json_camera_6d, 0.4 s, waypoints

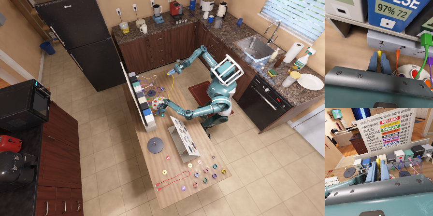R 75 -361 1468, -87 48 13, -35 -78 52, 11. L -63 65 1661, -56 63 54, -37 -77 52, 11. Base. Camera 1508, -8 -53 -84
{"right": {"position": [0.075, -0.361, 1.468], "rotation": [-0.347, -0.409, -0.844, -0.353, -0.777, 0.522], "gripper": 0.011}, "left": {"position": [-0.063, 0.065, 1.661], "rotation": [-0.739, -0.089, -0.668, -0.373, -0.771, 0.516], "gripper": 0.011}, "base": [0.000, 0.000, 0.000]}

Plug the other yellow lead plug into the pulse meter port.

{"right": {"position": [0.076, -0.361, 1.468], "rotation": [-0.347, -0.409, -0.844, -0.353, -0.777, 0.522], "gripper": 0.001}, "left": {"position": [-0.065, 0.074, 1.676], "rotation": [-0.739, -0.090, -0.668, -0.373, -0.771, 0.516], "gripper": 0.000}, "base": [0.000, 0.000, 0.000]}
